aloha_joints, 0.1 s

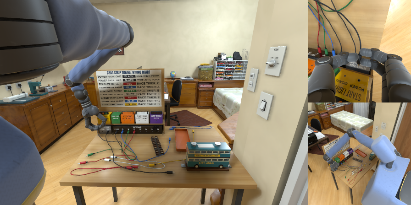R joints 99 10 -126 90 -72 3 83, 781 -74 82, 3 -28 -96, 8 96 -28, 3, tips 0 -14 159, 15 9 160, -15 13 161. Torso joints 794. Base. Camera -121 -425 556, 95 -4 -31, -5 -100 -2
[1.720, 0.178, -2.195, 1.576, -1.248, 0.051, 1.443, 0.02, 0.000, -0.014, 0.159, 0.015, 0.009, 0.160, -0.015, 0.013, 0.161, 0.794, 0.000, 0.000, 0.000]

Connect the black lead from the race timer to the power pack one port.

[1.679, 0.154, -2.213, 1.535, -1.218, 0.018, 1.417, 0.00, 0.000, -0.001, 0.151, 0.015, -0.001, 0.154, -0.015, 0.001, 0.155, 0.788, 0.000, 0.000, 0.000]
